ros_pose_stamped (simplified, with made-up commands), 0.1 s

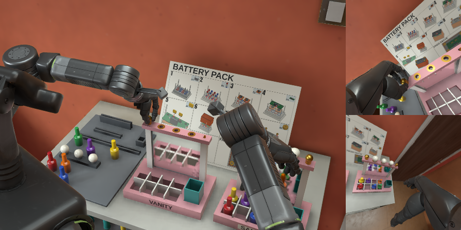R 459 -292 343, -1 0 -100, 96 -26 0, 96, tips 15 -12 123, 21 106 124, 4 106 125, -13 107 122, -28 104 102. L 533 162 232, 0 0 -100, -93 -36 0, 6, tips 15 -39 122, 25 -60 125, 0 -60 124, -10 -43 56, -22 -41 51. Camera -201 -626 1039, 59 55 -59, 68 -73 -1
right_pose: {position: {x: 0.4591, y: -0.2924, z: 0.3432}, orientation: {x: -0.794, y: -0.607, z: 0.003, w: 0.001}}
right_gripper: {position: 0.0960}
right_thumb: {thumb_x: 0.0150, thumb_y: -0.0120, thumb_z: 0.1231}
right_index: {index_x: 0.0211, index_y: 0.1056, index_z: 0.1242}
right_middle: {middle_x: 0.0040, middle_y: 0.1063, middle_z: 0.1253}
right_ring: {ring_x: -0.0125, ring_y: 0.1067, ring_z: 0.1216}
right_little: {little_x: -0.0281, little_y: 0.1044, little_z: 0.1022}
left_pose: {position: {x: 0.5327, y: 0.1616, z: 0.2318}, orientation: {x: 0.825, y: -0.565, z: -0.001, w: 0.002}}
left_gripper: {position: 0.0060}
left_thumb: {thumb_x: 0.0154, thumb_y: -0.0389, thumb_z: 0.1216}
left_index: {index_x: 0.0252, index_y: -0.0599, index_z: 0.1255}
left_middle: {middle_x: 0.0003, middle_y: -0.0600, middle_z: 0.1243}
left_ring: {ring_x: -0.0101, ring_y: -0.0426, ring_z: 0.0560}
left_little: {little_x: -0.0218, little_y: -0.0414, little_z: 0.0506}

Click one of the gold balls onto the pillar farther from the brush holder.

right_pose: {position: {x: 0.4590, y: -0.2922, z: 0.3427}, orientation: {x: -0.794, y: -0.607, z: 0.003, w: 0.000}}
left_pose: {position: {x: 0.5325, y: 0.1613, z: 0.2318}, orientation: {x: 0.826, y: -0.564, z: 0.001, w: 0.000}}
left_gripper: {position: 0.0000}
left_thumb: {thumb_x: 0.0203, thumb_y: -0.0714, thumb_z: 0.1033}
left_index: {index_x: 0.0200, index_y: -0.0387, index_z: 0.1157}
left_middle: {middle_x: 0.0052, middle_y: -0.0403, middle_z: 0.1143}
left_ring: {ring_x: -0.0102, ring_y: -0.0428, ring_z: 0.0558}
left_little: {little_x: -0.0214, little_y: -0.0414, little_z: 0.0506}
